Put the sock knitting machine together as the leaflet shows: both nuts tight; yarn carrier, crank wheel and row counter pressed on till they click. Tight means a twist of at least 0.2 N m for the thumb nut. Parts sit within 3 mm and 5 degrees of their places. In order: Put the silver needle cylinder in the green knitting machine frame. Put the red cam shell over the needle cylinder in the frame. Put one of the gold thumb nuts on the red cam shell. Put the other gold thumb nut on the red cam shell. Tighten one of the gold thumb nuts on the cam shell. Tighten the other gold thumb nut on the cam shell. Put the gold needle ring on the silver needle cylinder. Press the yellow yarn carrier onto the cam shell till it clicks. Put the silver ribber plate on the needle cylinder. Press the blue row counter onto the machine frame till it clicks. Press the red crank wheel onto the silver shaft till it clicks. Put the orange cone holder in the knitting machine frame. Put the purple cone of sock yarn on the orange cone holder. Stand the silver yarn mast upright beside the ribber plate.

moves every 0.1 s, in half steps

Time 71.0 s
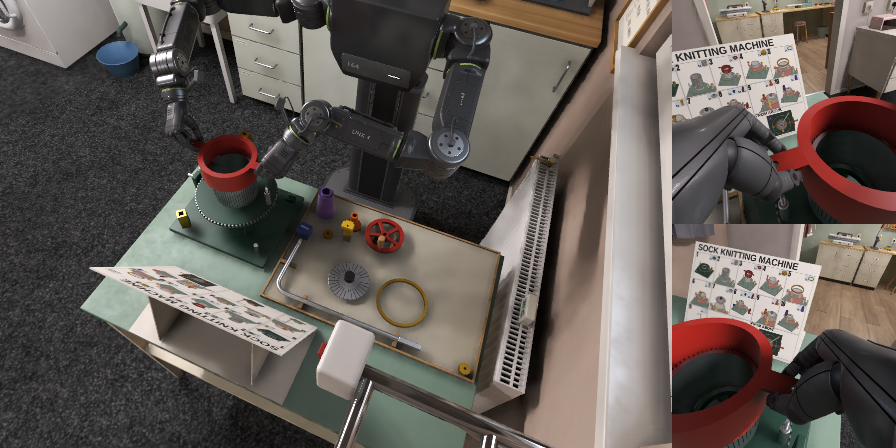C556 R418689435550584479460500408000t513530604i514547604m505538552r491536547l482535543e413646540 L458689417447581524539499592001t514471604i514453604m505462553r491464547l482465543e565664412

R503508503 L504506502
R503508503 L504506502
R503508503 L506508500
R503508503 L507508502
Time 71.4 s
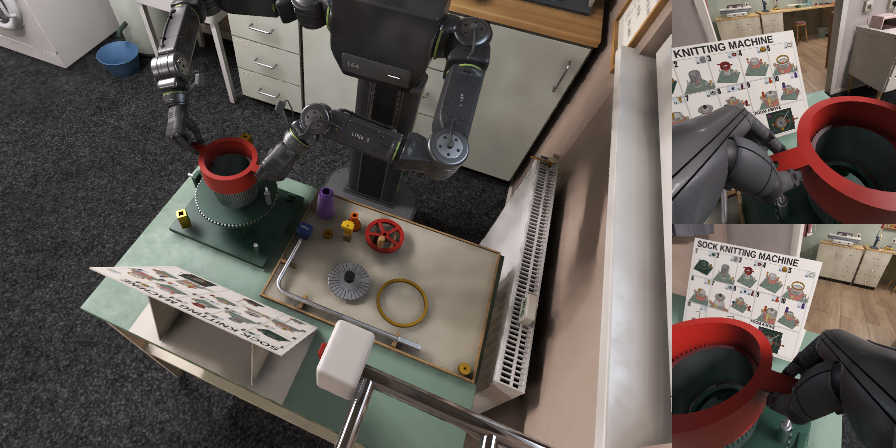C556 R418692434550584479460500408000t513530604i514547604m505538552r491536547l482535543e413647540 L458691417447581524539499592001t514471604i514453604m505462553r491464547l482465543e565665412

R503508503 L506508500
R503506503 L506508500
R503506503 L504508502
R503506503 L506508503e499502501
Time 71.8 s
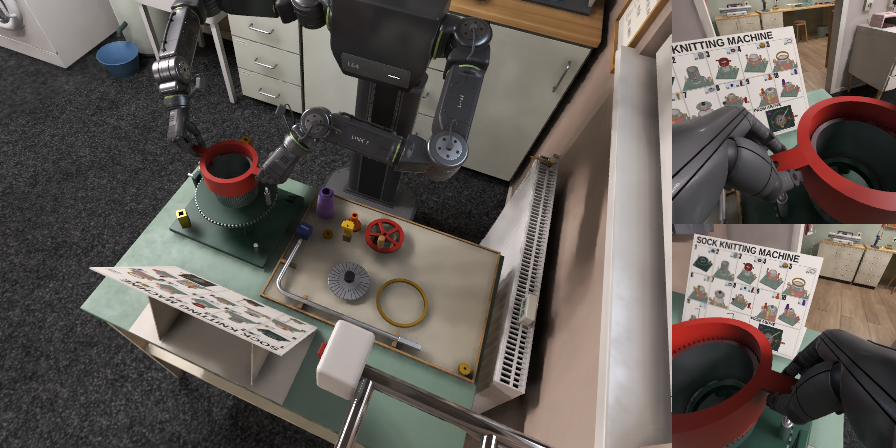C556 R418694435550584479460500408000t513530604i514547604m505538552r491536547l482535543e413647540 L458694417447581524539499592001t514471604i514453604m505462553r491464547l482465543e565667413

R503508503 L506508503e499500501
R504508502 L506508500
R504508502 L506508500
R504506502 L506508500
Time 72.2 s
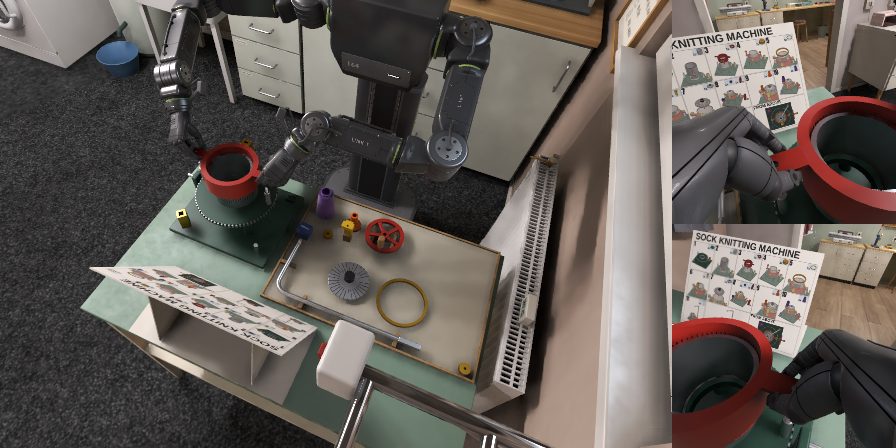C556 R418697435550584479460501408000t513530604i514547604m505538552r491536547l482535543e413648539 L458696417447581524539499592001t514471604i514453604m505462553r491464547l482465543e565667413

R503506503 L504508502
R504508504 L504508502
R504508504 L506508503
R503508503 L506508503
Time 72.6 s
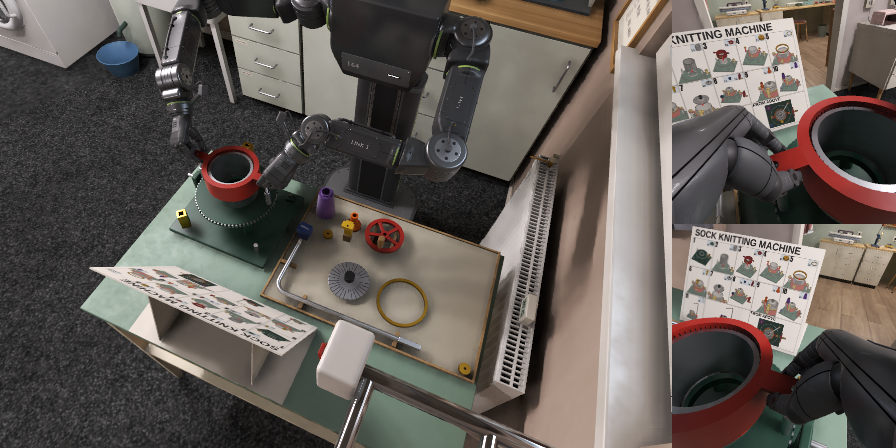C556 R418699435550584479460500408000t513530604i514547604m505538552r491536547l482535543e413648539 L458699417447581524539499592001t514471604i514453604m505462553r491464547l482465543e565669413

R503506503 L504508502
R503508503 L504508502
R503508503 L504508502
R504508502 L504506502
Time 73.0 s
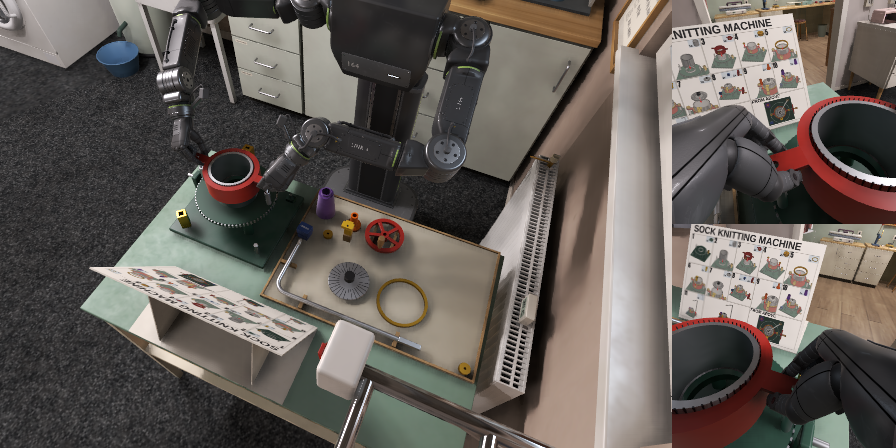C556 R418702435550584479460501408000t513530604i514547604m505538552r491536547l482535543e412649539 L458701417447581524539499592001t514471604i514453604m505462553r491464547l482465543e566670414

R504506502 L504506502
R504506502 L506506500
hold
L504500502
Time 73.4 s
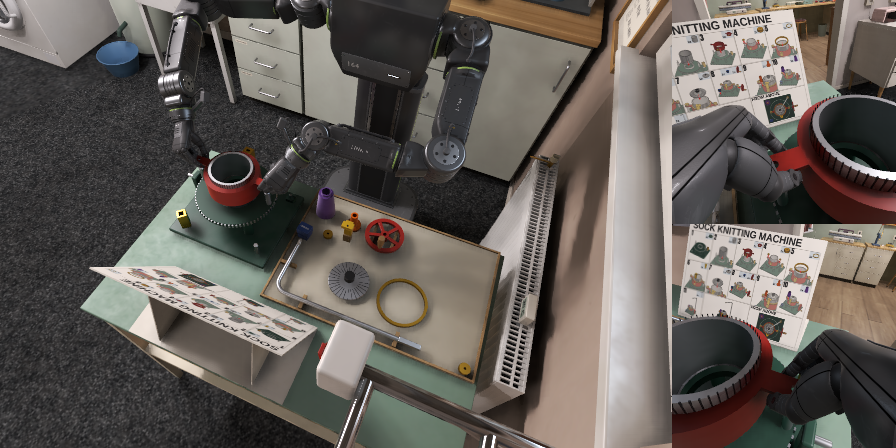C556 R418704434550584479460500408000t513530604i514547604m505538552r491536547l482535543e412649538 L458704417447581524539499592001t514471604i514453604m505462553r491464547l482465543e566672414

hold
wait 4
L507492502
L510494502
hold
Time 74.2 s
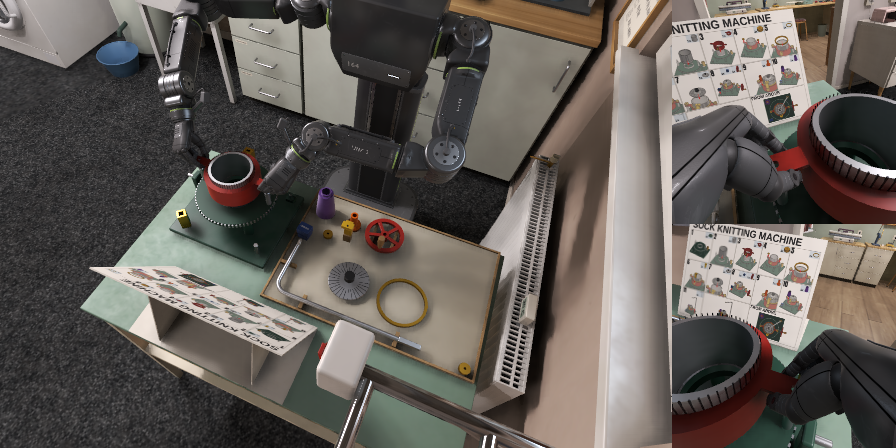C556 R418704434550584479460500408000t513530604i514547604m505538552r491536547l482535543e412649538 L458704417447581524539499592001t514471604i514452604m505462553r491464547l482465543e566672415

L508494500
hold
Lt504479491
hold
R503494503501500499500 L507494499
L506496497501500501500
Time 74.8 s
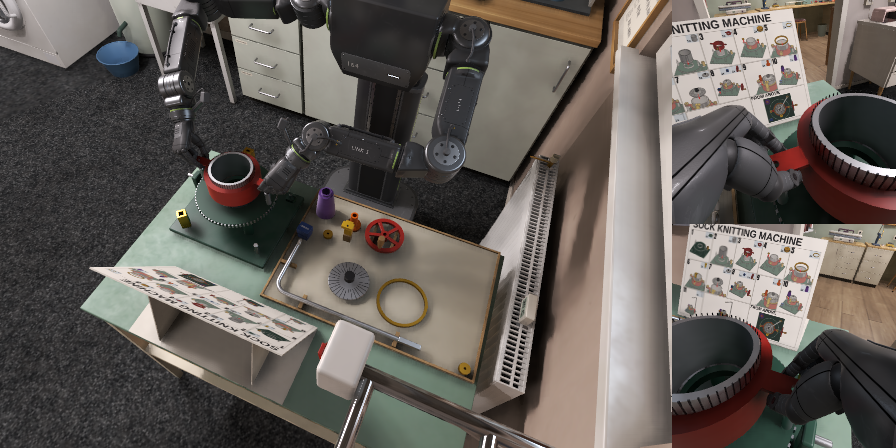C556 R418704434550584479460501408000t513530604i514547604m505538552r491536547l482535543e412649538 L458704417447581524539499592001t514471604i514452604m505462553r491464547l482465543e566672414

R501496504 L504498499
R501498504 L504500499
R500500503500502500500 L506500500
R501500501 L506502500
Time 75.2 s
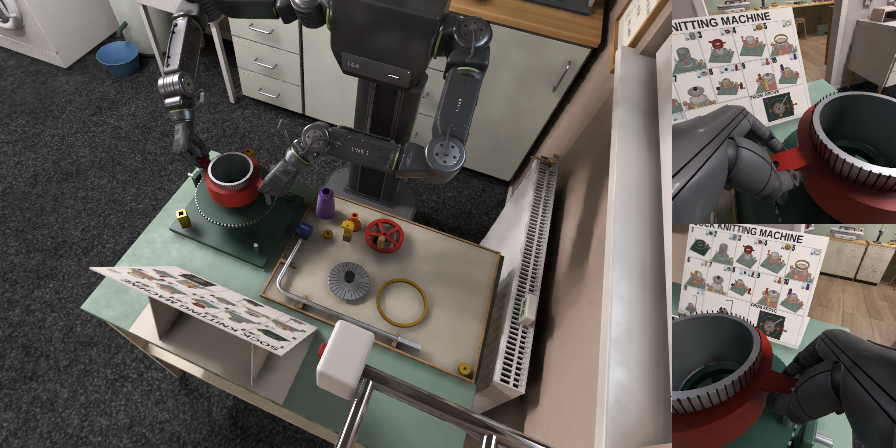C556 R418705435551584480461501408000t513530604i514547604m505538552r491536547l482535543e412650538 L458705417447581524540498592001t513471604i514453604m505462553r491464547l482465543e566672415

R501502501 L506502500
R503504503 L506504500
R503506503 L507508502
R503508503 L507510499
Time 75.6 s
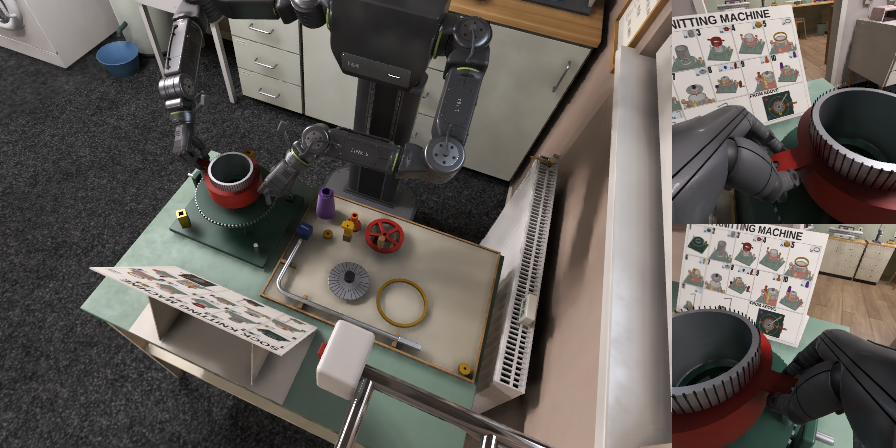C556 R418707435551584479460502408000t513530604i514547604m505538552r491536547l482535543e412650537 L458707417447581524540498592001t513471604i514453604m505462553r491464547l482465543e566673415

R503506503 L507510499
R503506503 L507508499e497500500
R503506503 L508508500
R503506503 L508506500
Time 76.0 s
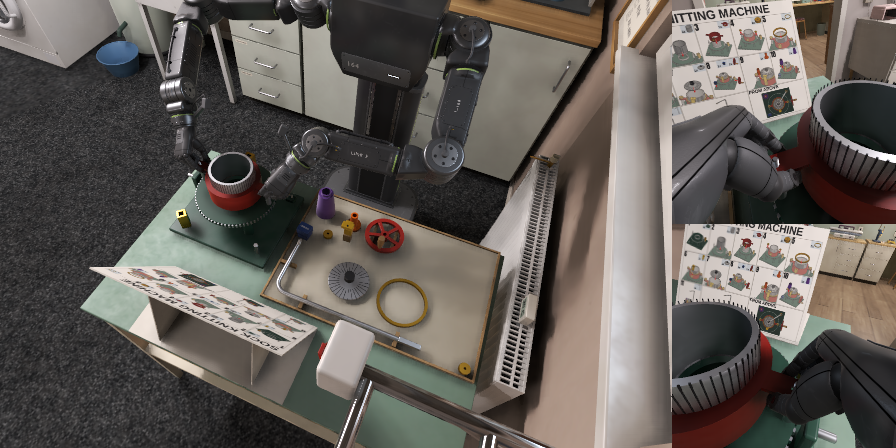C556 R418709435551584479460501408000t513530604i514547604m505538552r491536547l482535543e412651537 L458709417447581524540498592001t514470604i514453604m505462553r491464547l482465543e566674415

R503504503 L507506499
R504502502 L507504499
R504500502 L507502499
R504498502
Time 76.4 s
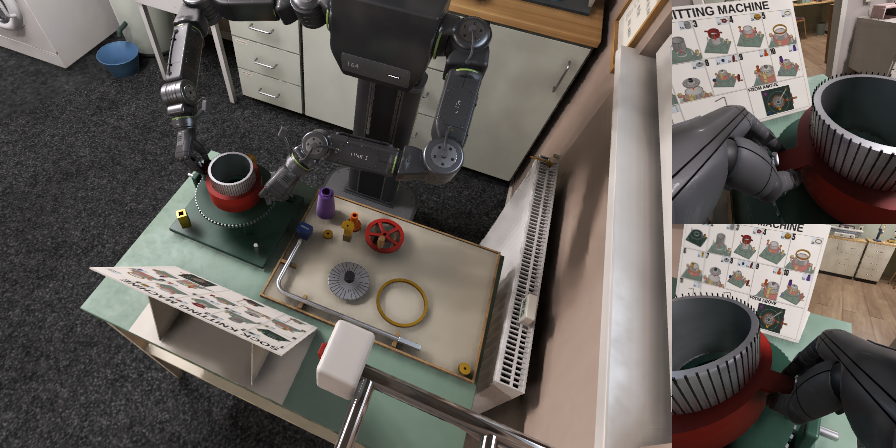C556 R418711435551584479460502408000t514530604i514547604m505538552r491536547l482535543e412652537 L458711417447581524540498592001t514471604i514453604m505462553r491464547l482465543e566675416

L508500500
hold
L507500499503498500500
R503492503 L506494500501498501500
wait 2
